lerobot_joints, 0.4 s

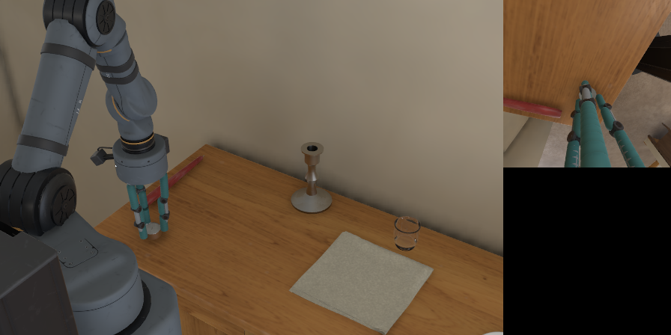R joints -75 60 38 124 -5 21 36, 399 233 32, 0 0 -100, -43 -90 0, 37. Torso joints 755. Base. Camera -369 -606 964, 65 49 -58, 58 -82 -4
{"j1.pos": -75.3, "j2.pos": 60.1, "j3.pos": 37.7, "j4.pos": 124.0, "j5.pos": -5.5, "j6.pos": 21.2, "j7.pos": 35.5, "grip.pos": 29, "t1.pos": 754.7, "forward.pos": 0.0, "left.pos": 0.0, "turn_left.pos": 0.0}

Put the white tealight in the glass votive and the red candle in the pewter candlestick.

{"j1.pos": -69.6, "j2.pos": 62.0, "j3.pos": 30.4, "j4.pos": 122.2, "j5.pos": -8.4, "j6.pos": 31.9, "j7.pos": 19.6, "grip.pos": 27, "t1.pos": 755.0, "forward.pos": 0.0, "left.pos": 0.0, "turn_left.pos": 0.0}
